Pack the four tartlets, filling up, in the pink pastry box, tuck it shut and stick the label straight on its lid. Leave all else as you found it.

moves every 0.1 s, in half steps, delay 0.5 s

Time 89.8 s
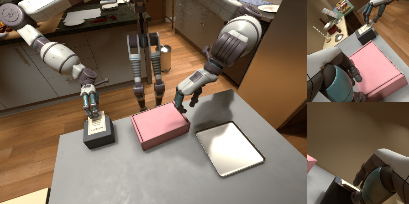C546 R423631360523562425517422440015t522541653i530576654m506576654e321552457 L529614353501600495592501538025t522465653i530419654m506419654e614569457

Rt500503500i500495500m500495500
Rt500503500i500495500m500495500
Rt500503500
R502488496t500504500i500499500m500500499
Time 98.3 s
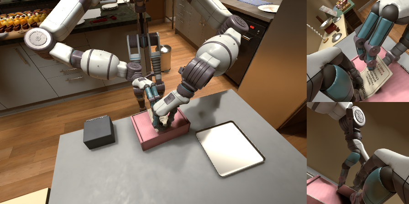C546 R495623360531562428523421443018t522538653i530576655m506576655e363571421 L506628342501600495592501539014t522459654i530425655m506425654e595577443

R501504494
R501504494 L503526499
hold
Lt501500501
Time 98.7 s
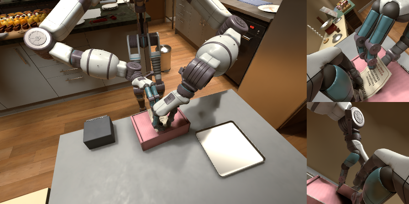C546 R495623361531562428523421443017t520539653i530576655m506576655e363571422 L505628342500600495592502539012t520458653i530426654m506425654e595577443

hold
Lt501501501
R496502507
R488500527
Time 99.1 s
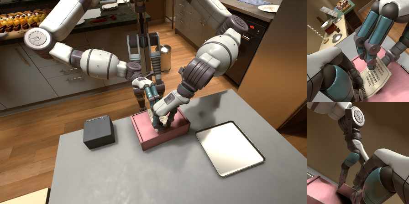C546 R495623361531562428523422443017t521539653i530576655m506576655e363571421 L506628342500600495592502539012t520458653i530425654m506425654e595577443

R477502547e475498516
R472506565e470502522 Lt502502500
R471524566e471514528
R475552564e482528529 Lt502503501
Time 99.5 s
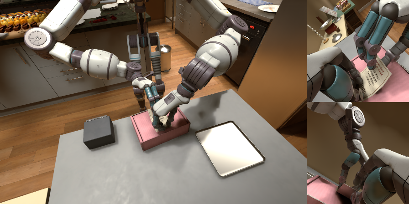C546 R495623361531562428523422443017t521539653i530576655m506576655e363571421 L506628342501600495592502539012t521457653i530425655m506425654e595577443

R486570543
R498578512 L504526500
R507570488 L500526509
R511548474502498501500 L495526522
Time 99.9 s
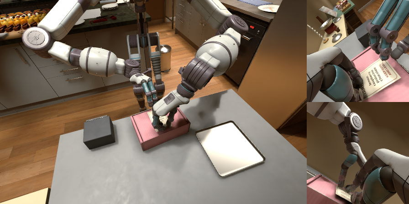C546 R490623370531562428523421443017t521539653i530576655m506577655e359571425 L506628342501600495592501539012t521458653i530425655m506425654e595577443

R511524474e517504489 L487526536t503504501
R505510487e510498490 L484524546t506504501i500498501
L483524545
L484524543t505503501
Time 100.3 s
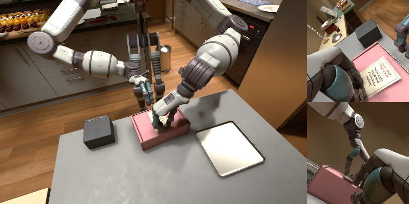C546 R487635380531562428523421443017t521539653i530576655m506576655e358578430 L506628342501600494592502539012t521458653i530425655m506425654e595577443

L484522543t505502501
Rm500503501 L484520543i501497501
L484520543t505502501
Rm500504502 L484520543t505501501
